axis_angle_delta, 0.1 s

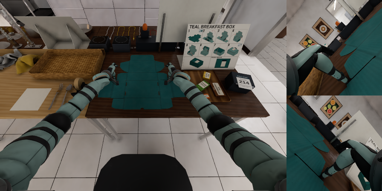R 721 -179 816, 52 7 -85, 84 11 52, 81, tips 11 -8 104, 18 89 104, 3 90 105. L 718 201 816, 52 -6 -85, -84 11 -52, 81, tips 13 11 103, 18 -89 104, 3 -90 105. Base. Head 0 47. Camera 141 0 1350, 57 0 -82, 0 -100 0

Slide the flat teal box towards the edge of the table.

right position: -1.6 0.3 -0.2; rotation: -0.01 0.73 0.69 1.5; thumb: 0.4 -0.3 -0.1; index: 0.0 0.0 0.0; middle: 0.0 0.0 0.0
left position: -1.5 -0.3 -0.1; rotation: 0.00 0.84 -0.54 1.9; thumb: 0.1 0.1 -0.1
base: 0.0 0.0 0.0
